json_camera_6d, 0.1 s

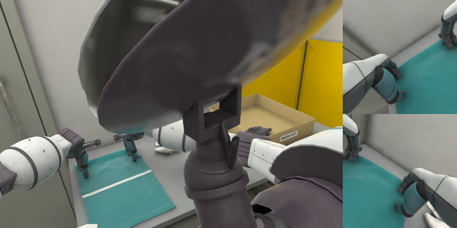R -185 198 1194, 7 90 44, -42 -37 83, 38, tips 21 30 152, 30 88 154, 6 90 154. L -387 252 1118, 8 89 44, 42 37 -83, 45, tips 21 -25 153, 30 -91 154, 6 -91 154. Base. Camera 704, -8 -90 -44
{"right": {"position": [-0.185, 0.198, 1.194], "rotation": [-0.906, 0.239, -0.348, -0.417, -0.374, 0.828], "gripper": 0.038, "thumb": [0.021, 0.030, 0.152], "index": [0.030, 0.088, 0.154], "middle": [0.006, 0.090, 0.154]}, "left": {"position": [-0.387, 0.252, 1.118], "rotation": [0.903, -0.253, 0.346, 0.421, 0.370, -0.828], "gripper": 0.045, "thumb": [0.021, -0.025, 0.153], "index": [0.030, -0.091, 0.154], "middle": [0.006, -0.091, 0.154]}, "base": [0.000, 0.000, 0.000]}

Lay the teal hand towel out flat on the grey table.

{"right": {"position": [-0.177, 0.210, 1.182], "rotation": [-0.907, 0.240, -0.347, -0.416, -0.366, 0.833], "gripper": 0.036, "thumb": [0.022, 0.030, 0.153], "index": [0.030, 0.086, 0.153], "middle": [0.006, 0.088, 0.154]}, "left": {"position": [-0.380, 0.258, 1.105], "rotation": [0.903, -0.253, 0.346, 0.421, 0.368, -0.829], "gripper": 0.046, "thumb": [0.021, -0.025, 0.153], "index": [0.030, -0.091, 0.154], "middle": [0.006, -0.092, 0.154]}, "base": [0.000, 0.000, 0.000]}
